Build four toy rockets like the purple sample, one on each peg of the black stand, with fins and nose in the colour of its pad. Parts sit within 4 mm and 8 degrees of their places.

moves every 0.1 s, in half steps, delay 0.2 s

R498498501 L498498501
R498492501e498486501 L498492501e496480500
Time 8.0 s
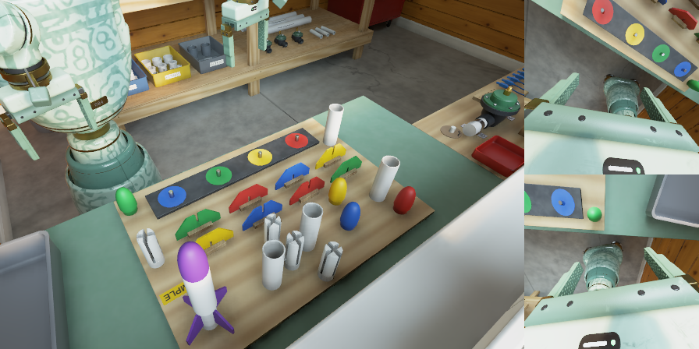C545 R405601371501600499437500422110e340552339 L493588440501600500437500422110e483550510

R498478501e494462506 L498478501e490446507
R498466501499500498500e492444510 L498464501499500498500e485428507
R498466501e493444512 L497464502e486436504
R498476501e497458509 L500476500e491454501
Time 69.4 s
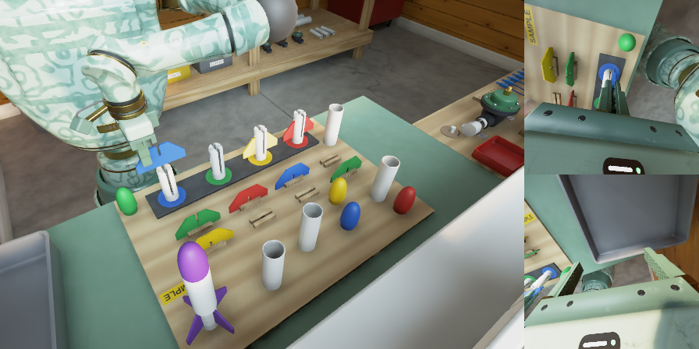C545 R383594311500600499410500457110e314539333 L441616371500600500444500583003e507552401

L501526502
L501538502
L498546501
L498550501
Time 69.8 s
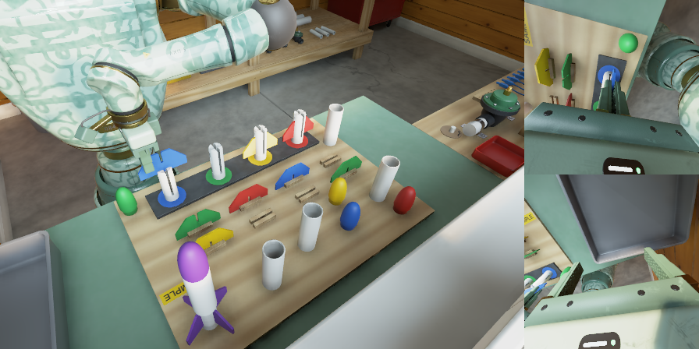C545 R383594311500600499410500457110e314539333 L441622371500600500444500583003e507557401

L501550502500500500500
L501548502
L498538501
L498524501
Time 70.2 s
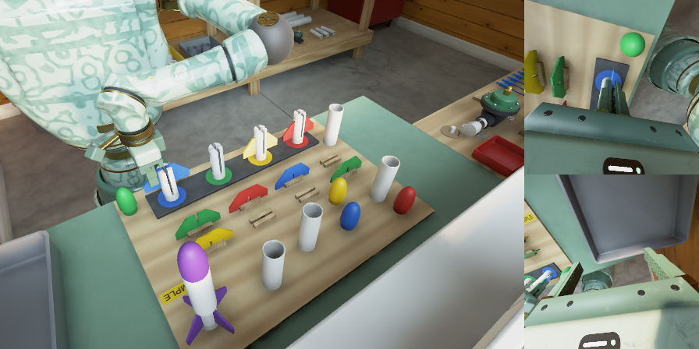C545 R383594311500600499410500457110e314539333 L441633371500600500444500583003e506565401

L500510500
hold
hold
L501508502500500500518
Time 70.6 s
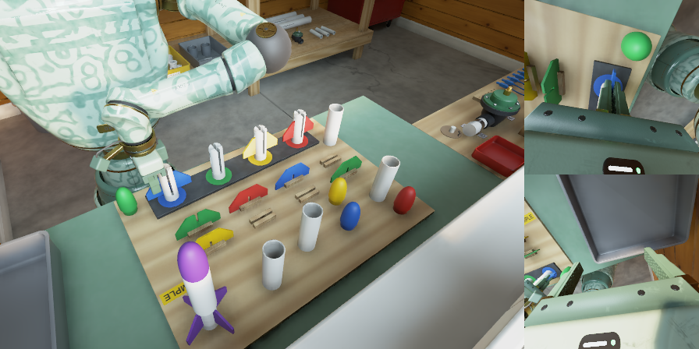C545 R383594312500600499410500457110e314539333 L441637371500600500444500583003e505566401

hold
hold
hold
L498494501
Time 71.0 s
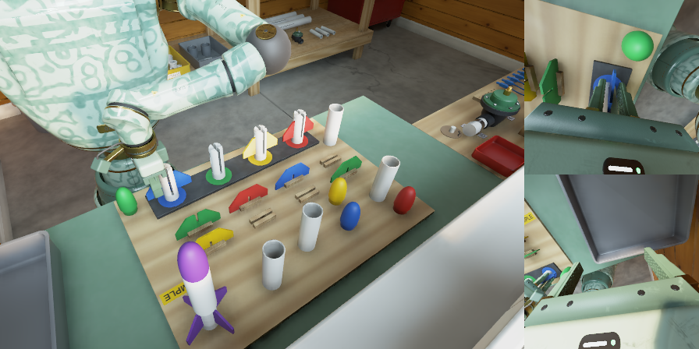C545 R383594311500600499410500457110e314539333 L441638371500600500444500583021e505567401

L500478500
L500458500
L500436500
L500422500
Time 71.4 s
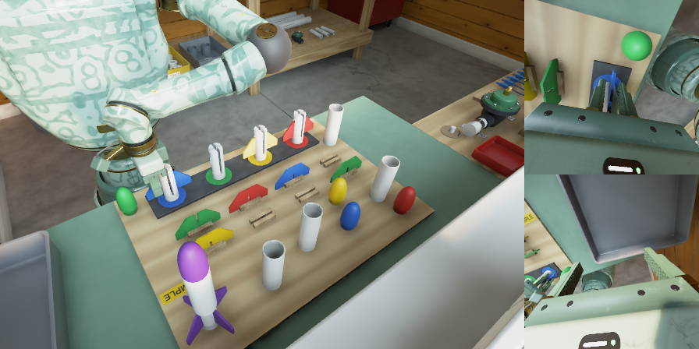C545 R383594311500600499410500457110e314539333 L441635371500600500444500583021e506564401

L502430496
L506448491
L519474481
L531498468
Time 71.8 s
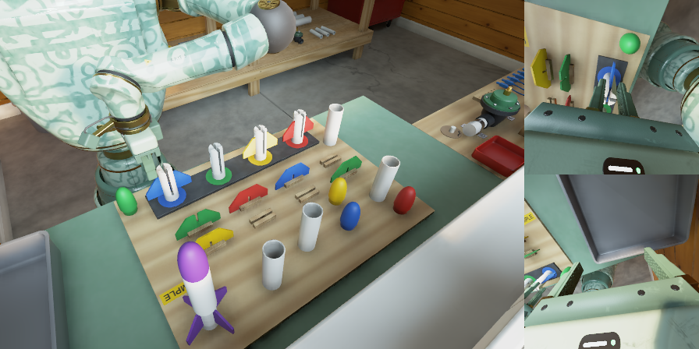C545 R383594311500600499410500457110e314539333 L442620371500600500445500583021e507553401

L543524453
L551542443
L553550439
L551552443
